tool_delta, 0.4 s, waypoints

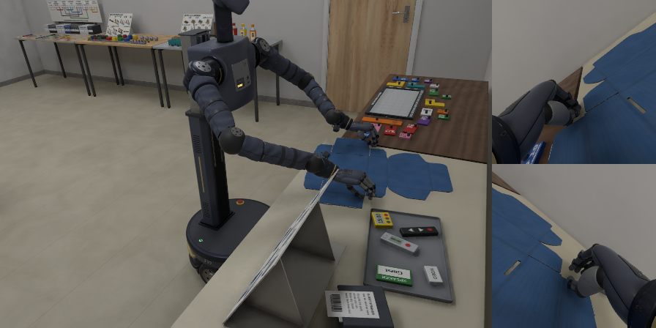R 387 784 1148, 47 87 -17, 82 -50 -29, 14, tips 16 36 121, 21 64 125, 4 66 125, -12 67 122, -28 90 109. L 538 788 1562, 48 86 -17, -81 51 29, 0, tips 15 -46 123, 21 -54 127, 4 -51 126, -12 -51 122, -28 -55 109. Base. Camera 1543, -3 48 88, 100 6 0

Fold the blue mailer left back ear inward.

R500439477500497506498t499495504i501492500m500492500r500492500l500500500 L502539483499503505500t503479488i498521491m501510495r500504500l501506500 B500500500
